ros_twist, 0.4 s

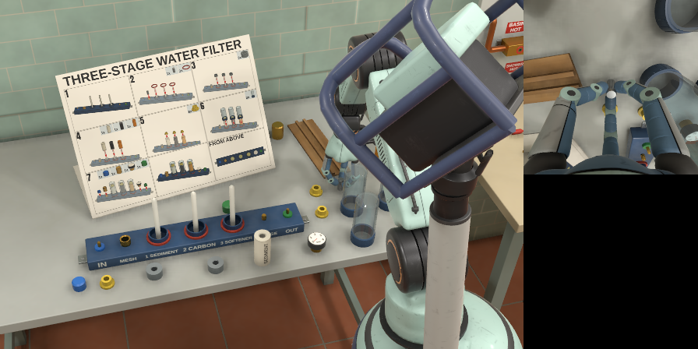R 220 -476 34, 0 1 -100, -1 100 1, 11, tips 0 -13 146, 12 7 147, -12 6 146. Base. Camera -3 930 1266, 22 -72 -65, -95 -30 1

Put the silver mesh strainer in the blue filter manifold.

twist: {linear: {x: 0.001, y: 0.000, z: 0.041}, angular: {x: 0.00, y: 0.00, z: 0.00}}
gripper: {position: 0.000}
thumb: {thumb_x: 0.000, thumb_y: 0.000, thumb_z: 0.000}
index: {index_x: 0.002, index_y: -0.001, index_z: 0.000}
middle: {middle_x: 0.000, middle_y: 0.000, middle_z: 0.000}
cmd_vel: {linear: {x: 0.000, y: 0.000}, angular: {z: 0.000}}
